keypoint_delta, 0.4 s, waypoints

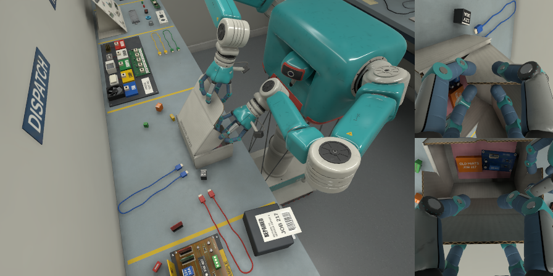R -9 517 549, -29 95 -11, -39 -22 -89, 46, tips 0 -30 123, 30 0 123, 0 29 123, -30 0 123. L 23 606 452, -74 62 -26, -20 -58 -79, 30, tips 0 22 123, 21 0 123, 0 -22 123, -21 0 123. Base. Camera 761, -4 81 59, 100 5 0

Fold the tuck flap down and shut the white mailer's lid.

R500500500502501504499499496t500500500i501500499m500500500r500500500 L502468494534550516545535511t500500500i500500500m500500500r500500500 B500500500
